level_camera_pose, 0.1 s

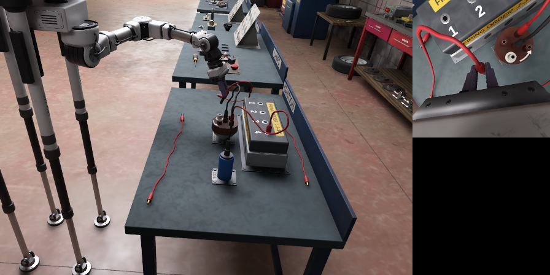R 117 553 1270, 38 91 -15, -37 0 -93, 18. Base. Camera 1502, 3 53 85, 100 -6 0
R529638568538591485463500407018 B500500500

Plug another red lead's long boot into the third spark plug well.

R536635565543587475450500414000
